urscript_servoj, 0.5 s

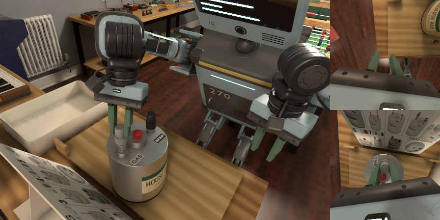R joints 144 21 -89 69 -81 93 -152, 632 -122 1080, 23 8 -97, 36 -93 0, 25. L joints 151 39 -92 100 -64 102 -132, 476 184 1076, 0 0 -100, -27 -96 -1, 30. Torso joints 340. Base. Camera 889 169 1432, -67 -43 -61, -57 82 5
servoj([2.5057, 0.3738, -1.5518, 1.2033, -1.4095, 1.6272, -2.6541]) # right
rq_move(197) # right
servoj([2.6416, 0.6766, -1.6105, 1.7427, -1.1234, 1.7809, -2.3120]) # left
rq_move(186) # left
set_torso([0.340])
set_base([0.000, 0.000, 0.0000])

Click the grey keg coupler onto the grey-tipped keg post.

servoj([2.4961, 0.3772, -1.5569, 1.2196, -1.4192, 1.6138, -2.6306]) # right
rq_move(255) # right
